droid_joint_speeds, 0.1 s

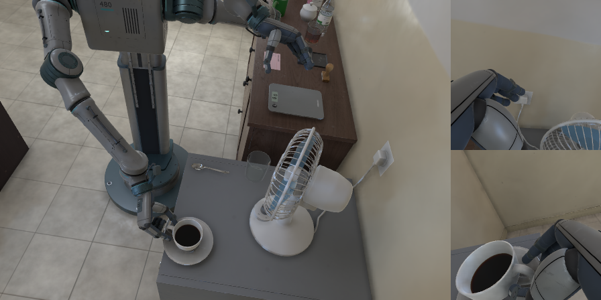R joints 76 -11 52 42 5 25 -7, 685 193 48, 27 78 -57, 93 -37 -6, 15, tips 15 23 122, 15 71 123, 6 36 86, -9 31 78, -18 32 69. L joints 138 112 77 140 -9 130 -110, 404 486 448, 75 17 -64, 13 -99 -12, 93, tips 15 10 122, 21 -103 119, 4 -105 123, -13 -106 119, -28 -102 98. Torso joints 776. Camera 1077 251 922, -63 10 -77, 3 99 11

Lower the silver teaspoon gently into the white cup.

[0.03, 0.03, 0.00, 0.07, -0.02, 0.03, 0.00, 0.83, 0.001, -0.016, 0.000, 0.000, 0.013, 0.002, 0.000, 0.000, 0.000, 0.000, 0.000, 0.000, 0.000, 0.000, 0.000, 0.00, 0.00, 0.00, 0.00, 0.00, 0.00, 0.00, 0.00, 0.000, 0.000, 0.000, 0.000, 0.000, 0.000, 0.000, 0.000, 0.000, 0.000, 0.000, 0.000, 0.000, 0.000, 0.000, 0.000]
